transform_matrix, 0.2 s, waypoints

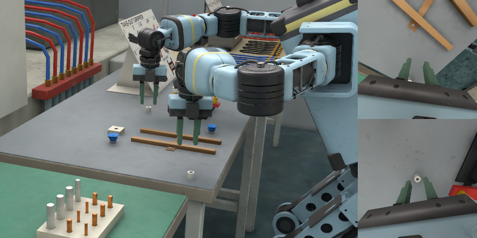R 609 -24 40, 0 0 -100, -94 -35 0, 32. L 379 334 62, 0 0 -100, -91 -41 0, 32. Base. Camera 68 1643 581, 24 -92 -32, -96 -27 6
right matrix: 0.349 -0.937 -0.003 0.609 -0.937 -0.349 0.003 -0.024 -0.004 0.002 -1.000 0.040; gripper: 0.032
left matrix: 0.410 -0.912 0.004 0.379 -0.912 -0.410 -0.002 0.334 0.003 -0.003 -1.000 0.062; gripper: 0.032
base: 0.000 0.000 0.000

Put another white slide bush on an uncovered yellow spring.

right matrix: 0.349 -0.937 -0.002 0.610 -0.937 -0.349 0.003 -0.025 -0.004 0.001 -1.000 0.040
left matrix: 0.410 -0.912 0.002 0.361 -0.912 -0.410 0.001 0.381 0.000 -0.002 -1.000 0.052
